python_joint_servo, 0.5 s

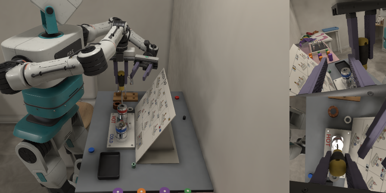R joints 105 -11 -85 86 104 -93 -9, 319 139 251, 0 1 -100, 96 29 1, 32. L joints 74 80 -92 104 -8 63 76, 389 182 267, 0 -99 -13, -100 0 0, 52. Torso joints 382. Base. Camera 723 -858 840, -23 81 -53, 96 29 3
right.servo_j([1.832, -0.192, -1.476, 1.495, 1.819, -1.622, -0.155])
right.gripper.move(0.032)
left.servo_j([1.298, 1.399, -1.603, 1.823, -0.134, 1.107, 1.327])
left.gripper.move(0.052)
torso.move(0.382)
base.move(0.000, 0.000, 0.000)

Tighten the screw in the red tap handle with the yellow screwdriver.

right.servo_j([1.918, -0.194, -1.566, 1.475, 1.919, -1.545, 0.975])
right.gripper.move(0.000)
left.servo_j([1.299, 1.399, -1.602, 1.823, -0.134, 1.107, 1.329])
